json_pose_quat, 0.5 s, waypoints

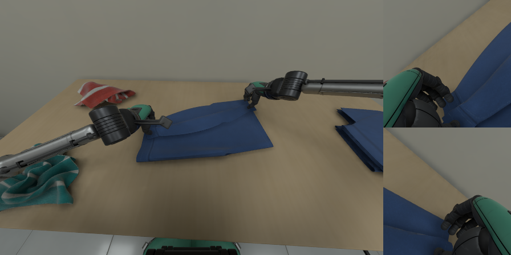R 650 -253 840, 22 2 -97, 97 4 22, 28, tips 15 25 124, 21 68 125, 4 69 125, -12 69 122, -28 71 109. L 503 151 843, 22 2 -98, -97 -5 -22, 28, tips 15 -25 124, 21 -68 125, 4 -69 125, -13 -69 121, -28 -71 109. Base. Head 0 35. Camera 189 0 1196, 66 0 -75, 0 -100 0
{"right": {"position": [0.650, -0.253, 0.840], "rotation": [0.075, 0.686, 0.719, 0.084], "gripper": 0.028, "thumb": [0.015, 0.025, 0.124], "index": [0.021, 0.068, 0.125], "middle": [0.004, 0.069, 0.125], "ring": [-0.012, 0.069, 0.122], "little": [-0.028, 0.071, 0.109]}, "left": {"position": [0.503, 0.151, 0.843], "rotation": [0.081, -0.720, 0.685, -0.073], "gripper": 0.028, "thumb": [0.015, -0.025, 0.124], "index": [0.021, -0.068, 0.125], "middle": [0.004, -0.069, 0.125], "ring": [-0.013, -0.069, 0.121], "little": [-0.028, -0.071, 0.109]}, "base": [0.000, 0.000, 0.000], "head": [0.000, 0.612]}

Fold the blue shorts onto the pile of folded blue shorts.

{"right": {"position": [0.651, -0.253, 0.843], "rotation": [0.102, 0.683, 0.715, 0.112], "gripper": 0.040, "thumb": [0.015, 0.019, 0.124], "index": [0.021, 0.074, 0.125], "middle": [0.004, 0.074, 0.125], "ring": [-0.012, 0.075, 0.122], "little": [-0.028, 0.077, 0.109]}, "left": {"position": [0.504, 0.151, 0.846], "rotation": [0.112, -0.716, 0.681, -0.105], "gripper": 0.040, "thumb": [0.015, -0.020, 0.124], "index": [0.021, -0.074, 0.125], "middle": [0.004, -0.075, 0.125], "ring": [-0.013, -0.075, 0.121], "little": [-0.028, -0.077, 0.109]}}
